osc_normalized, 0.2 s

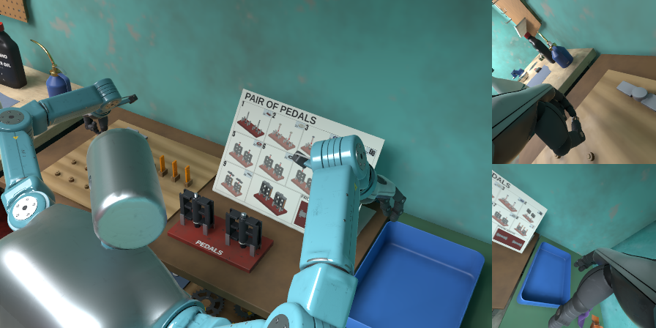R 422 -340 361, 0 0 -100, 97 -26 0, 96, tips 15 -12 123, 21 106 124, 4 106 125. L 523 622 59, 0 0 -100, -3 -100 0, 2, tips 18 -34 106, 19 -58 108, 6 -43 68. Base. Camera -293 -671 1067, 61 52 -60, 66 -75 1

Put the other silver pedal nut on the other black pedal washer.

[0.000, 0.000, 0.000, 0.000, 0.000, 0.000, -1.00, 0.000, 0.000, 0.000, 0.000, 0.000, 0.000, 0.000, 0.000, 0.000, -0.046, -0.270, 0.073, -0.001, -0.006, -0.019, 1.00, 0.000, 0.000, 0.000, 0.000, 0.000, 0.000, 0.000, -0.003, -0.006, 0.000, 0.000, 0.000]
